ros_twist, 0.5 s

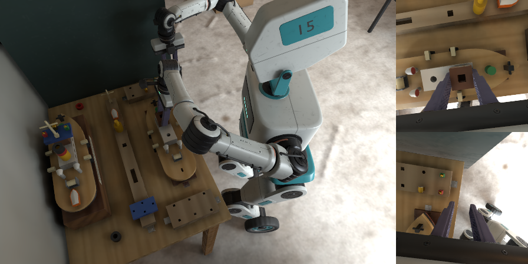R 436 -308 138, 0 0 -100, -93 -36 0, 35. L 467 -52 116, 19 7 -98, 35 -94 0, 45. Base. Camera 346 599 1011, -2 -54 -84, -100 4 0

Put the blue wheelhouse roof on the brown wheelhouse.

right_twist: {linear: {x: 0.000, y: 0.000, z: 0.000}, angular: {x: 0.00, y: 0.00, z: 0.00}}
right_gripper: {position: 0.035}
left_twist: {linear: {x: 0.000, y: 0.000, z: 0.024}, angular: {x: 0.00, y: 0.00, z: 0.00}}
left_gripper: {position: 0.060}
cmd_vel: {linear: {x: 0.000, y: 0.000}, angular: {z: 0.000}}
